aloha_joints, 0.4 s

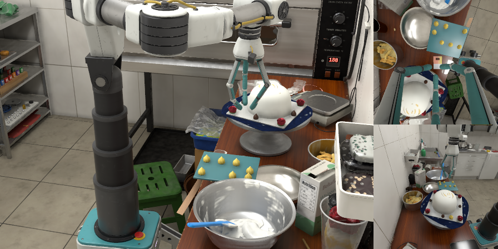R joints 91 51 -93 106 -91 87 78, 468 -174 1029, 0 0 -100, -92 39 0, 26, tips 0 -19 200, 17 10 200, -17 9 200. Torso joints 447. Base. Camera 475 -1476 1628, -12 88 -46, 99 13 -1
[1.585, 0.892, -1.619, 1.853, -1.582, 1.527, 1.356, 0.15, 0.000, -0.019, 0.200, 0.017, 0.010, 0.200, -0.017, 0.009, 0.200, 0.447, 0.000, 0.000, 0.000]

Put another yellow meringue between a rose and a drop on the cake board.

[1.475, 1.069, -1.659, 1.882, -1.681, 1.421, 1.212, 0.15, 0.000, -0.020, 0.200, 0.017, 0.009, 0.200, -0.017, 0.009, 0.200, 0.447, 0.000, 0.000, 0.000]
